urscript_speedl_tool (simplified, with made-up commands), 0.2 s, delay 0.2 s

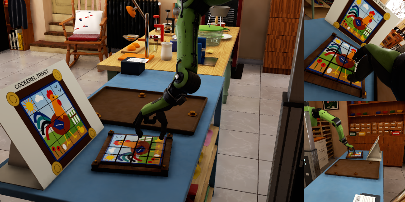R 1 539 1050, -3 100 -2, -97 -3 23, 56, tips 15 12 124, 24 82 125, 6 83 126, -10 41 66. Base. Camera 605, 0 37 93, 100 -1 0

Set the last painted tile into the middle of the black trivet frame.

speedl(in_tool([0.000, 0.000, 0.000, 0.00, 0.00, 0.00]), a=5)
rq_move(107)
set_thumb([0.000, 0.000, 0.000])
set_index([0.000, 0.000, 0.000])
set_middle([0.000, 0.000, 0.000])
set_ring([0.000, 0.000, 0.000])
set_base([-0.022, 0.000, -0.02])
